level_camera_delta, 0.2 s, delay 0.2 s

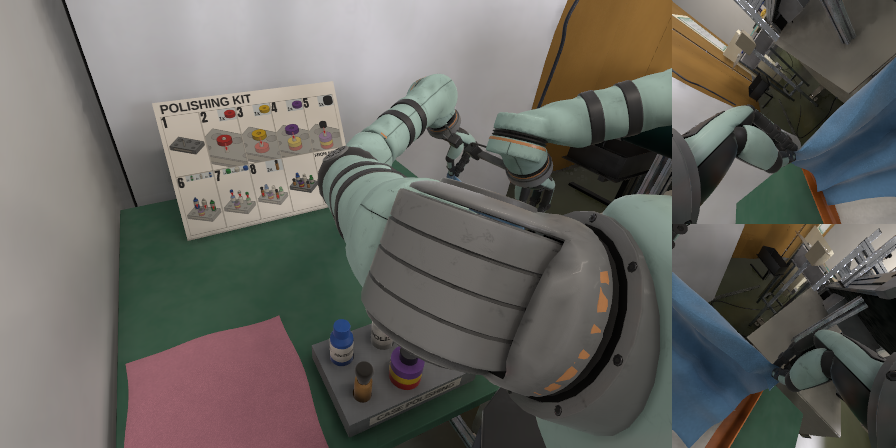R 342 396 579, 0 100 0, 89 0 46, 0, tips 15 38 102, 18 49 105, 3 43 104. L 262 395 754, -1 100 6, -87 2 -50, 0, tips 9 -31 103, 17 -37 104, 3 -45 103. Base. Camera 532, 0 58 82, 100 0 0

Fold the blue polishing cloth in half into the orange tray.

R484476492t500512495i498488496m501496498 L483477492500500500500t506484494i499511495m500502499 B500500500
